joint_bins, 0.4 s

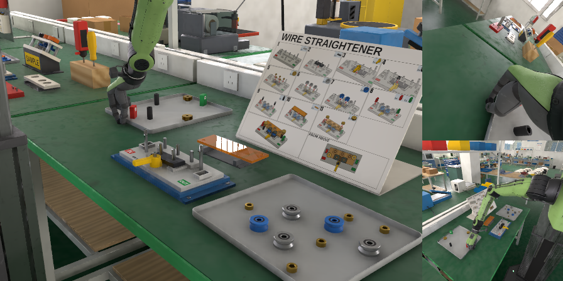R joints -53 64 83 6 64, 218 -515 15, 0 0 -100, 100 -1 0, 3, tips 15 33 124, 16 58 125, 6 43 72, -10 40 63. Torso joints 821. Base. Camera -903 102 423, 71 -61 -35, -65 -76 1

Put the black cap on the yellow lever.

116 147 130 141 137 0 128 129 127 128 127 128 128 128 125 128 128 125 128 128 128 128
